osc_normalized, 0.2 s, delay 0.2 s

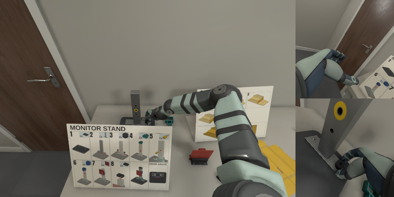R 585 -284 38, 8 25 -96, 94 -33 -1, 34, tips 13 16 105, 20 63 105, 5 62 105, -8 34 55. L 283 294 139, 75 -65 -11, -66 -75 -5, 71, tips 13 3 104, 18 -81 105, 4 -82 105, -10 -82 103. Base. Head -28 42. Camera 126 -40 697, 65 -35 -67, -47 -88 0

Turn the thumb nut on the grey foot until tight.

[0.001, -0.004, -0.001, -0.002, 0.002, 0.219, 0.15, 0.000, 0.000, 0.000, 0.000, 0.000, 0.000, 0.000, 0.000, 0.000, 0.000, 0.000, 0.000, -0.002, -0.003, 0.002, 0.000, 0.000, 0.000, -0.77, 0.000, 0.000, 0.000, 0.000, 0.000, 0.000, 0.000, 0.000, 0.000, 0.000, 0.000, 0.000, 0.000, 0.000, 0.000, 0.000, 0.000]
